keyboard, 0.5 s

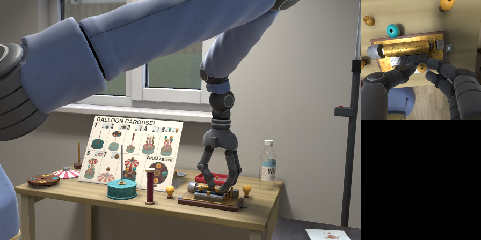R 127 371 1254, 0 100 1, 87 1 -50, 21, tips 0 -23 177, 15 21 179, -15 21 179. Camera 446, 0 14 99, 100 -2 0

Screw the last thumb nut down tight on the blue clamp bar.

> f3 s2 q43 l1 x2 thumb 0 1 0 index 0 0 -1 middle 0 0 -1
